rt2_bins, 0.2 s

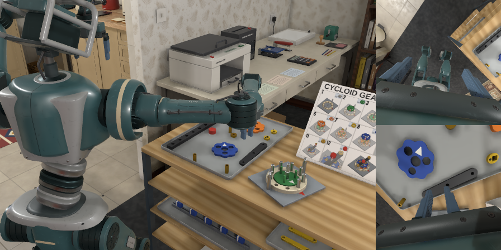R 350 -555 94, -2 0 -100, 74 -67 -2, 26. L 351 27 372, 0 0 -100, 0 -100 0, 110. Base. Camera -868 -571 780, 86 17 -47, 19 -98 -1

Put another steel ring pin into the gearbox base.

0 167 149 128 128 127 133 195 128 128 128 128 128 128 0 128 128 128
